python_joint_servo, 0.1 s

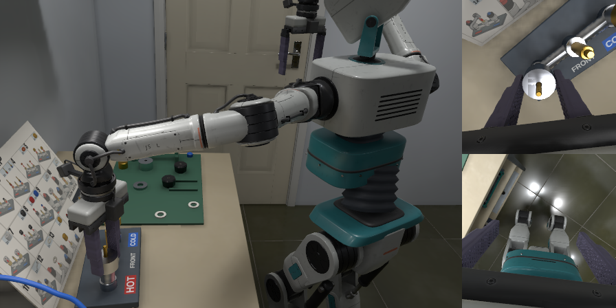R joints 133 6 -86 90 -47 97 -92, 302 40 362, 0 0 -100, 0 -100 0, 128. L joints 73 127 -95 64 107 -79 -26, -12 776 92, 0 0 -100, 64 -77 0, 48. Torso joints 332. Base. Camera -692 910 685, 76 -48 -45, -51 -86 6
right.servo_j([2.313, 0.110, -1.495, 1.567, -0.826, 1.701, -1.603])
right.gripper.move(0.128)
left.servo_j([1.277, 2.222, -1.654, 1.115, 1.873, -1.374, -0.451])
left.gripper.move(0.048)
torso.move(0.332)
base.move(0.000, 0.000, 0.000)

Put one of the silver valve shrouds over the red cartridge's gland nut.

left.servo_j([1.298, 2.215, -1.688, 1.113, 1.870, -1.353, -0.451])
left.gripper.move(0.058)
